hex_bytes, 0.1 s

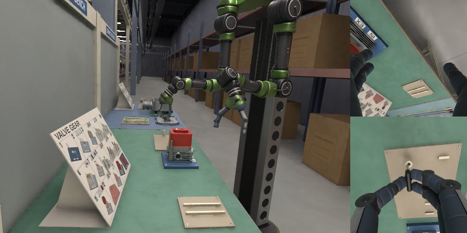R -48 297 1474, -1 100 0, 99 1 13, 3, tips 0 -10 145, 12 10 146, -12 10 147. L 261 237 1013, -17 98 -13, 83 7 -55, 111, tips 0 65 146, 12 -63 147, -12 -63 147. Base. Camera 437, 1 19 98, 100 -6 0

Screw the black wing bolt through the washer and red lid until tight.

800800800800800800FFF8008008008008008008008008008008008008008008001E4800800800800800800800800800800800800
